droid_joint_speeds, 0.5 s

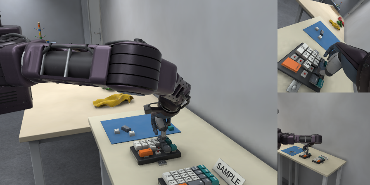R joints 96 63 -119 104 119 -40 -55, 445 -199 40, 0 -1 -100, 25 97 -1, 12, tips 15 22 91, 14 57 92, 6 37 62, -9 34 55, -18 33 50. Torso joints 673. Base. Camera -20 -859 428, 50 82 -29, 85 -53 -4

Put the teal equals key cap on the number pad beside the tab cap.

[-0.23, -0.70, 0.25, -0.82, 0.27, -0.13, -0.13, 0.85, 0.000, 0.000, 0.000, 0.000, 0.000, 0.000, 0.000, 0.000, 0.000, 0.000, 0.000, 0.000, 0.000, 0.000, 0.000, 0.001, 0.000, 0.000, 0.000]
